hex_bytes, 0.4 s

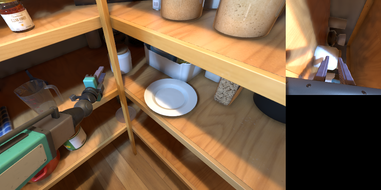R -245 457 648, 8 4 100, 0 -100 4, 30. Camera 565, -4 71 71, 100 6 0

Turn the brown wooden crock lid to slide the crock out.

88E84E911800800800C4E
